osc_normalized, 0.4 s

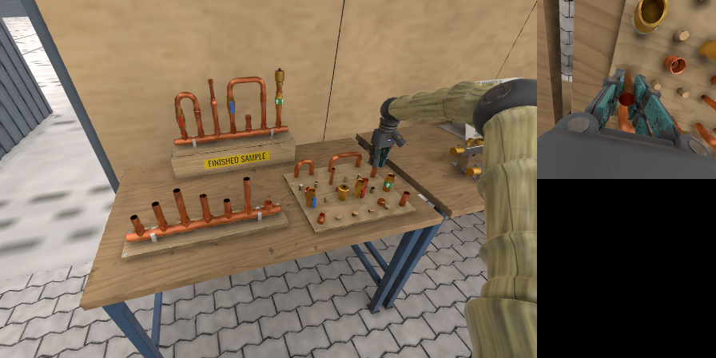R 879 -679 77, 0 0 -100, -3 100 0, 18. Base. Head -14 37. Camera 135 -22 650, 78 -19 -60, -24 -97 0

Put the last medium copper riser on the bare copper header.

[-0.004, 0.020, 0.254, 0.000, 0.000, 0.000, 1.00, 0.000, 0.000, 0.000, 0.000, 0.000]
